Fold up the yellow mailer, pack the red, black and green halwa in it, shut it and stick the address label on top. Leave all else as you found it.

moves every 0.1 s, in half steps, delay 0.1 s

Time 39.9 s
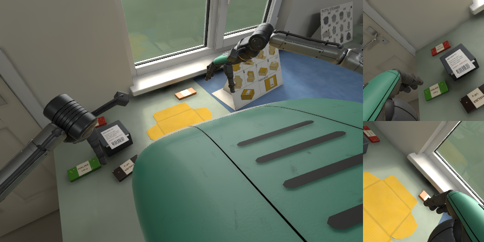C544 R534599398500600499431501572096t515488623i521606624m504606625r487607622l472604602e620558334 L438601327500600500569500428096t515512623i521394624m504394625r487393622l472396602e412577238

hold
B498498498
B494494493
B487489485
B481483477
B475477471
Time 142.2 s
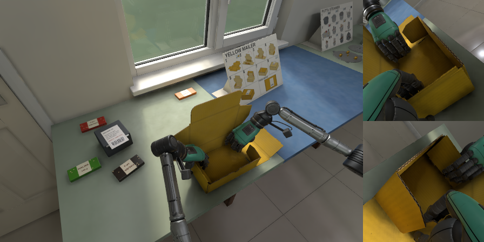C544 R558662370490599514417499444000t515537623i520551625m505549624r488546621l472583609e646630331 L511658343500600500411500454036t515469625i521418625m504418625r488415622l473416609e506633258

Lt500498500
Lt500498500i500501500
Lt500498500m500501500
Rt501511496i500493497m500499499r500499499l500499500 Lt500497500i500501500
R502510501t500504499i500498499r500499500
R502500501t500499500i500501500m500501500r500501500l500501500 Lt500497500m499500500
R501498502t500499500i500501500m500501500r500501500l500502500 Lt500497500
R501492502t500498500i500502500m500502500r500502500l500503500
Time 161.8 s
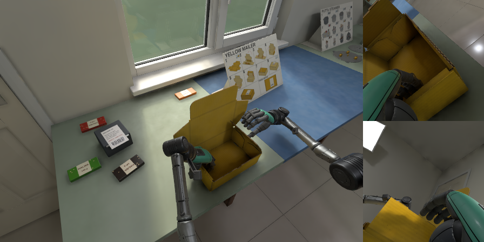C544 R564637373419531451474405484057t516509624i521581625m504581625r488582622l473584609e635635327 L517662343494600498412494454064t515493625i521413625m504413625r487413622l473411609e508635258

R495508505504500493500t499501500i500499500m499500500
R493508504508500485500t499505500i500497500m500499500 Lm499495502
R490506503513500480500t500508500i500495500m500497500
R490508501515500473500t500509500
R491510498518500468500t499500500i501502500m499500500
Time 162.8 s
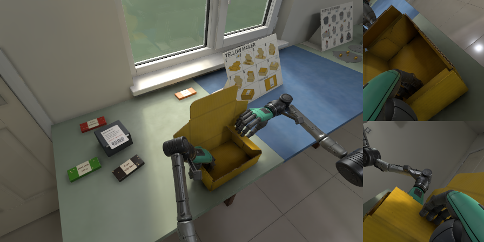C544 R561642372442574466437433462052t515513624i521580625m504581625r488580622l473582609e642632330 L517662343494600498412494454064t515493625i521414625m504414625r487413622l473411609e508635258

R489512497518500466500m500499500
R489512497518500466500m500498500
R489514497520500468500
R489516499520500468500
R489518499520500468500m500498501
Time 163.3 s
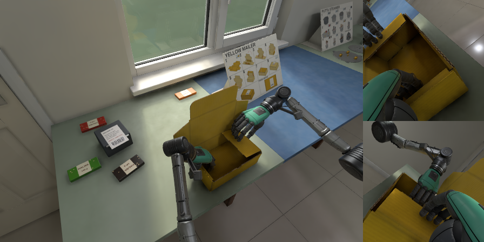C544 R560645371467592481421462452052t515513624i521580625m504580625r488580622l473582609e642629332 L517662343494600498412494454064t515493625i521414625m504414625r487413622l473411609e508635258

R491520498520500466500
R491520498520500466500
R491530498518500466500m499500500
R494540500518500468500
R508538508513500480500 Lm499494501
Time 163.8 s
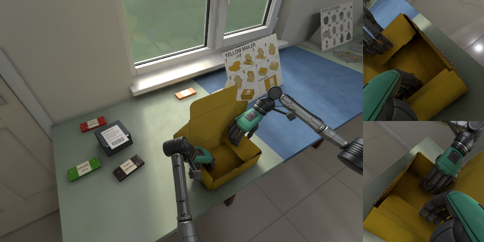C544 R559652370497600498414496448051t515513624i521580625m503579625r488580622l473582609e639625334 L517662343494600498412494454064t515493625i521414625m504413625r487413622l473411609e508635258

R521526517 Li500494499
R526520520
R521514515i499498500m501498500
R511508511 Li500495500
Rm501497499
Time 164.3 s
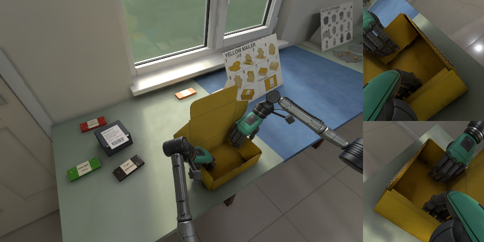C544 R564657373499600500414500448054t515513624i521582626m504582626r488581622l473582609e642626334 L517662343494600498412494454067t515493625i521410625m504412625r487413622l473411609e508635257

Ri500497500m500496499 Li500499501m499496502
R501504504i500496500 Li500500501m499497502
Rt500502500i500499500m500498500l500497500 Li500501501
Rt500505500m500499500l500494500
R499504504i500500499 Li500502500m500498502
Rt500505500i500500499m500499500l500495500
Rt500504500i500499500l500495500 Li501502500
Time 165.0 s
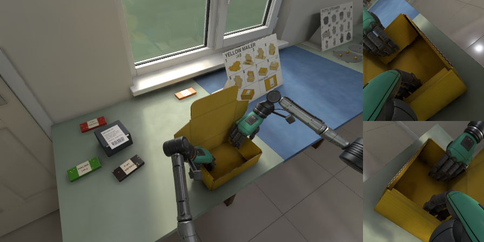C544 R564657373499600500414500448050t515517624i521583625m504583626r488581622l473577609e642626334 L517662343494600498412494454066t515493625i521411625m503413625r487413622l473411609e508635258

R497504503t500504500i500500501l500495500 Li500502500
Rt500504500l500499500 Li500503500
R497504503
R497504503t500503500l500501500 L497522497i500503500
Rt500503500 Li500504500
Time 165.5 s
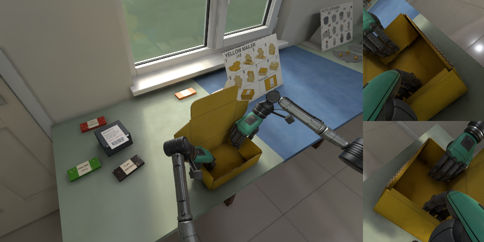C544 R563657373499600500414500448045t515522624i521583626m504582626r488581622l473574609e641626334 L517662344494600498412494454065t515493625i521412625m504414625r487413622l473411609e508636258

R497504503t500503500i500500499
R497504503t500503500
R497504503t500503500
R497504503t500503500
R497504503t500503500
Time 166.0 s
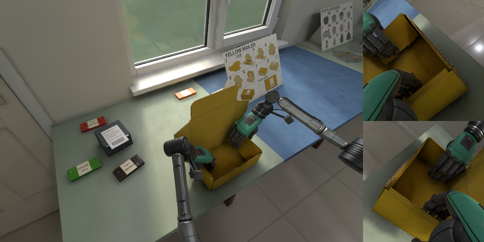C544 R563657374499600500414500448041t515527624i521583625m504582626r488581622l473574609e641625334 L517662344494600498412494453064t515493625i521414625m504413625r487413622l473411609e508636257

R496504501t500503500
R496504501t500503500
Rt500503500
Lm500496502
Rt499502500
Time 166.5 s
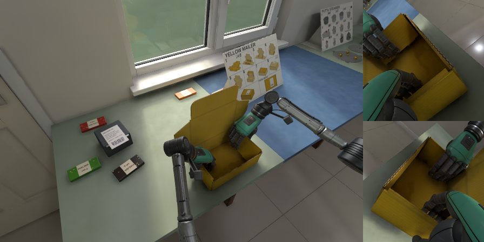C544 R562657373499600500414500448036t516531624i521583625m504582626r488581622l473574609e641626334 L517662344494600498412494453064t515493625i521414625m504413625r487413622l473411609e508636257

Rt499502500
Rt500503500
Rt500503500
Rt500503500 Li500502501
Rt500503500 Lm501497502
Rt500501500
R499504502t501509497i500493500m500496499r500498500l500504500 Lm501497501
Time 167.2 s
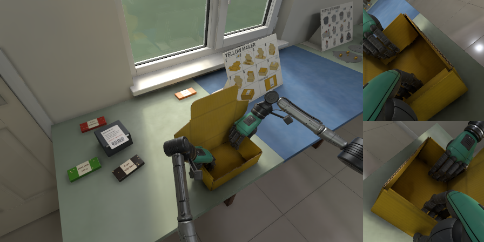C544 R562657373499600500414500448032t515535625i521583625m504582626r488581622l473574609e641626334 L517662344494600498412494453064t515493625i521414626m504413626r487413622l473411609e508636258

Rt502520491i499487499m500493498r500497500 Li500502500
Rt504529486i499482498m500490498r500495499
hold
Ri500485498m501492499r500495499l500498500
Rt503525488m501493499 Lm500496501
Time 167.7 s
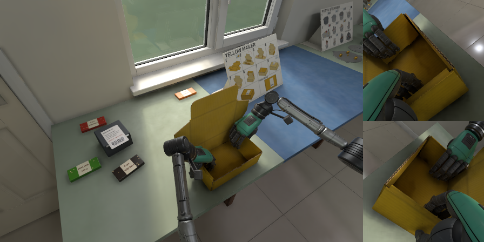C544 R563658374500600500414500449021t515541622i521576625m504577625r488577621l473578609e641626334 L517662344494600498412494453064t515493625i521414626m504414625r487413622l473411609e508635258

Rr500496500 L497504497
Rl500498500 L497466497
Ri499486497m500493498l500498500 L501426498i500501500
Rt502519491i499484497m500491498r500495499 L507402496i500499500m500501500
Rt501516492 L518408489501500498500i500498500m500503499e484474511
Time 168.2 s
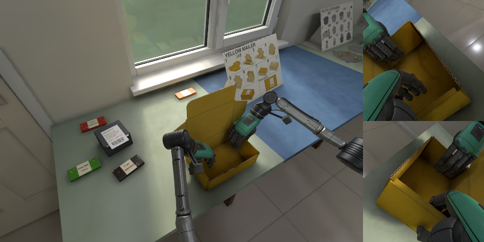C544 R562658374500600500414500448013t516547620i521576625m504576625r487575621l473575609e640626334 L517650343492600496412491453065t515493625i521415626m504410626r487413622l473411609e506632260

Rr501495499 L528420482506498490500e473482493
Rt501517492i500484496l500499500 L538434473509496481500e475498476
L550444463513496473500e491520467
L561452458514494469500
L568456454516494469500
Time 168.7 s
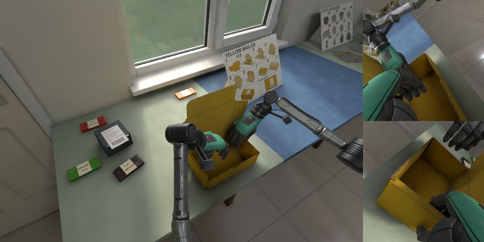C544 R562658374500600500414500448013t516546621i521574625m504574625r488573621l473574609e640626334 L529632336509599506414511451064t515493625i521414626m504413625r487413622l473411609e503633255

L556466462513496473500
L530482479506498486500
hold
hold
hold
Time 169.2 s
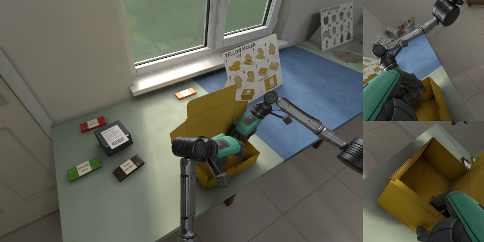C544 R562658374500600500414500448013t516546621i521574625m504574625r488573621l473574609e641626334 L537628331521597512417524450064t515493625i521414626m504413625r487413622l473411609e505639251

Lt503499500i500497499
Lt528483500i501486498m500491501r500497500l500499500
Lt551459488i503466489m500469499r499483499l497493498
Lt553436470i504455480m500453491r497462491l493483492
Rt501517492i500484496r500496500l500499500 Lt524426455i504460476m500452483r496456484l490472482
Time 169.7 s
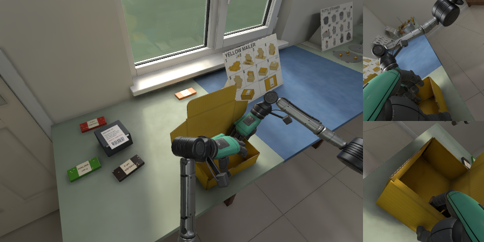C544 R562658374500600500414500448013t516546621i521574625m504574625r488573621l473574609e641626334 L537628331521597512417524450060t564458616i524382617m504384625r486396621l470404607e505639251

Lt494439459i503476482m500468483r496462479l491474480
Lt484464475i502489490m500485489r498482488l494483485
Lt488484488i501495495m500490490r499490491l497493492
Rt501517492m500493497r500495499 Lt493494497m500493493r500495495
L514512506501500498500t495498500l499497496
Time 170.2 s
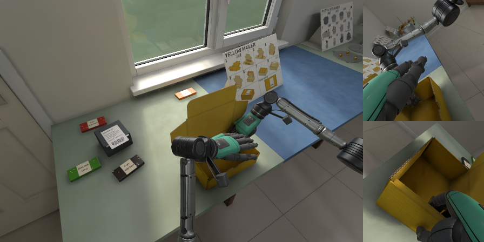C544 R562658374500600500414500448012t516546621i521574625m504574625r488572622l473573609e641626334 L537628331521597512417524450029t559397573i527357597m504348604r483357600l461381590e505638251

L543538521500502494500t496499501
L567562533502504491500
L577568537501506489500
L577568537501506489500e536520504
L577566537503504489500e522512504
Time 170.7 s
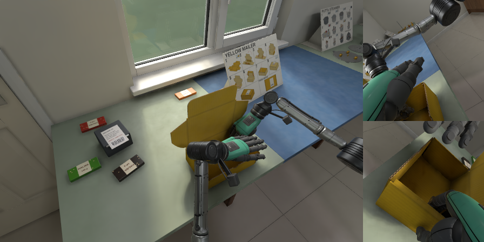C544 R562658374500600500414500448012t516546622i521573625m504573624r488572621l473573609e640626334 L553642339529595512417531453029t555396574i527356597m504347602r483356598l461381590e514644252

L578566537504504491500e508502506
Rt500517492m500494499r500495499 L579562538502502493500e497490513
L575560538501502496500e493482521
L563564534501500498500e507490519
L546560525
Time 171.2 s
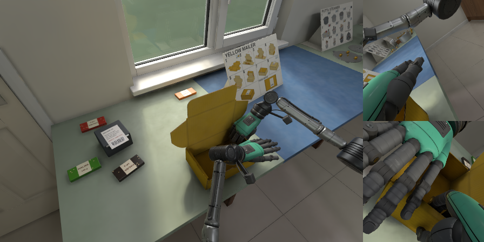C544 R562658374500600500414500448012t516546622i521573625m504573624r487571621l473573609e640626334 L572658349533594511417535456029t555396574i527356597m504347602r483356598l461381590e515642256

L524540512
L507524502
Rl500498500 L500520500
Rr501495499 L498524499l499497496
Rt501517493 L497528497l499497496
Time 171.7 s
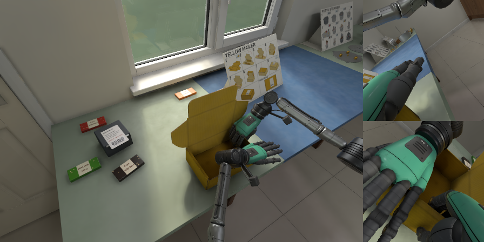C544 R562658374500600500414500449010t515546622i521571624m504571624r488570621l473572609e640626334 L576664351534593514418536456029t555396574i527356597m504347602r483356598l461380589e518643257

Ri499487497 L499534496l499496495
Ri499487496m500496499r500496499 L499540496
Rt502516493r500496499l499499500 L498542494l499497495
Rt503516493i500488496m500496499r500496499 L498540494l499497495
Rl500498500 Ll499497495
